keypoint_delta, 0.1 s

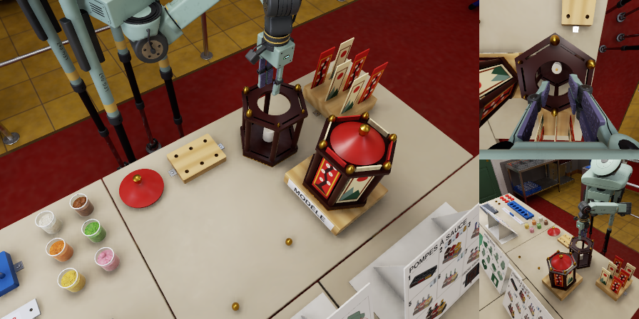R 97 638 670, 1 100 -1, -59 1 81, 34. Base. Camera 902, 1 84 55, 100 -2 0

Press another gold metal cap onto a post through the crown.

R500500500 B521465495
